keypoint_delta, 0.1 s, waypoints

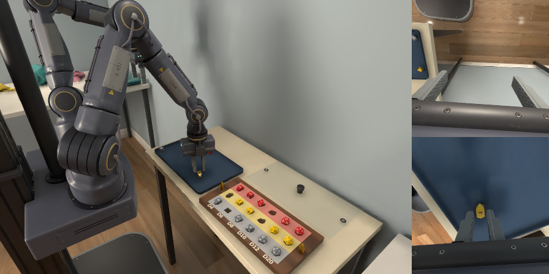R -37 543 731, 0 100 0, 97 0 25, 21. L -314 324 1130, 0 100 0, -53 0 85, 110. Base. Camera 1363, -1 49 87, 100 2 0

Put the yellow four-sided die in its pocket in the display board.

R501515499500501500500501501 L501500500499500499499500499 B500500500
